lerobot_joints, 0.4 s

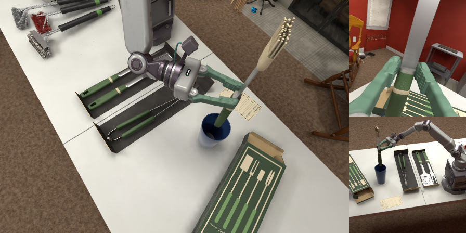R joints 33 52 82 109 72 43, 600 -152 1107, 85 53 1, 53 -85 0, 25. Camera 678 -379 1465, -28 25 -93, 60 80 3
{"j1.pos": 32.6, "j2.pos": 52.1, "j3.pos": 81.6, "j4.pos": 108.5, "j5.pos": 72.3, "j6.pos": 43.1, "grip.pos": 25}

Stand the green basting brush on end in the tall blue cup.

{"j1.pos": 32.6, "j2.pos": 54.5, "j3.pos": 81.8, "j4.pos": 109.5, "j5.pos": 72.8, "j6.pos": 40.4, "grip.pos": 0}
